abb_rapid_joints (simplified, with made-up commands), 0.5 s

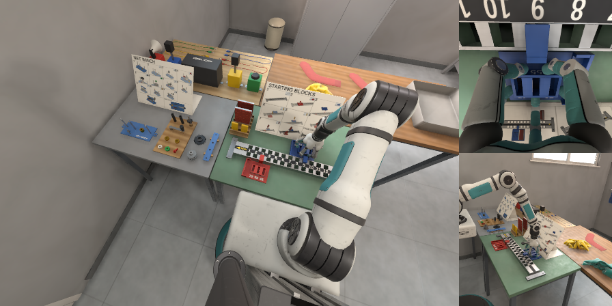R joints 10 58 94 1 28 -47, 599 -92 28, 0 1 -100, 81 59 1, 65, tips 0 -33 146, 30 -11 146, 30 43 147, -22 29 147, -48 -15 147. Torso joints 799. Base. Camera 4 205 925, 44 13 -89, 29 -96 0
MoveAbsJ [10.0,58.1,93.9,1.0,27.8,-47.0], v10, fine, tool0;
g_MoveTo 65.2;
Set_thumb [0.0,-33.4,146.0];
Set_index [30.3,-10.8,146.4];
Set_middle [29.7,42.7,146.6];
Set_ring [-21.6,29.4,147.2];
Set_little [-47.8,-14.5,146.6];
Set_torso [798.7];
Set_base [0.0,0.0,0.0];

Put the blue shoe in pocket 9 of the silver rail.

MoveAbsJ [10.1,53.0,96.8,1.1,29.9,-47.2], v80, fine, tool0;
g_MoveTo 82.5;
Set_thumb [0.0,-46.9,146.1];
Set_index [44.4,-14.3,146.4];
Set_middle [34.9,49.4,146.6];
Set_ring [-28.0,38.8,146.7];
Set_little [-56.0,-17.6,146.1];
